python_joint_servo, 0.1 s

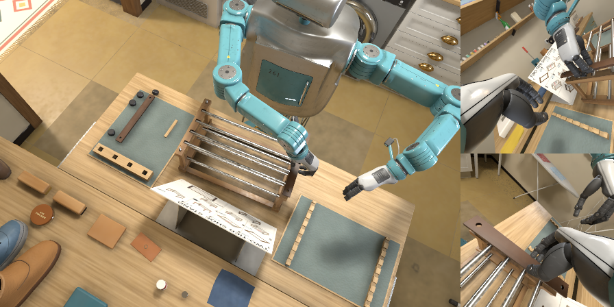R joints 98 -12 -84 58 100 -73 -19, 442 162 222, -5 -21 -98, 1 98 -21, 16, tips 15 31 124, 21 61 125, 4 62 125. L joints 96 84 -82 108 111 -47 -22, 488 338 284, 23 -19 -95, -73 62 -30, 20, tips 15 -29 124, 21 -64 125, 4 -64 125. Torso joints 342. Base. Camera 971 71 1271, -41 -12 -90, -39 92 5
right.servo_j([1.714, -0.205, -1.472, 1.017, 1.745, -1.272, -0.333])
right.gripper.move(0.016)
right.move_thumb(0.015, 0.031, 0.124)
right.move_index(0.021, 0.061, 0.125)
right.move_middle(0.004, 0.062, 0.125)
left.servo_j([1.680, 1.469, -1.424, 1.883, 1.942, -0.817, -0.393])
left.gripper.move(0.020)
left.move_thumb(0.015, -0.029, 0.124)
left.move_index(0.021, -0.064, 0.125)
left.move_middle(0.004, -0.064, 0.125)
torso.move(0.342)
base.move(0.000, 0.000, 0.000)

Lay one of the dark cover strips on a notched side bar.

right.servo_j([1.708, -0.199, -1.482, 1.035, 1.728, -1.257, -0.296])
right.gripper.move(0.000)
right.move_thumb(0.018, 0.047, 0.119)
right.move_index(0.021, 0.051, 0.122)
right.move_middle(0.004, 0.059, 0.124)
left.move_index(0.021, -0.065, 0.125)
left.move_middle(0.004, -0.065, 0.125)
